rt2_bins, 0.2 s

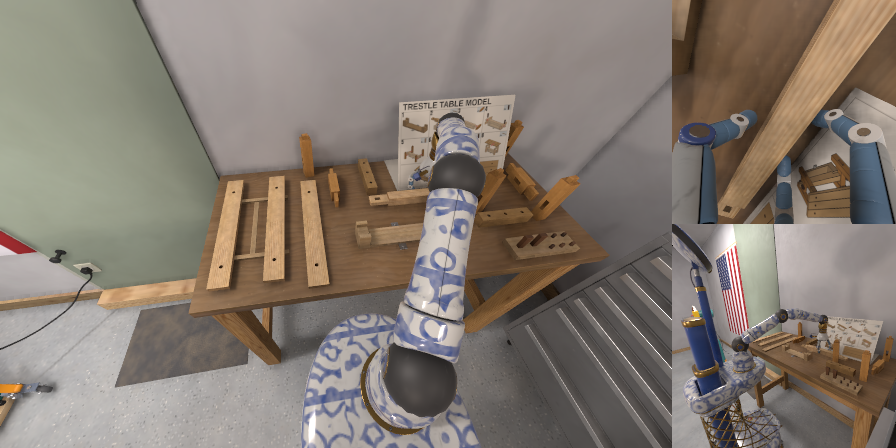R 615 -273 28, 0 0 -100, 100 -1 0, 69, tips 0 -43 147, 37 21 147, -37 21 147. Base. Camera 16 140 643, 63 -9 -77, -14 -99 0

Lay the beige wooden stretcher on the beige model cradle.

0 128 128 128 128 128 128 156 128 136 128 121 124 128 136 124 129 128 128 128
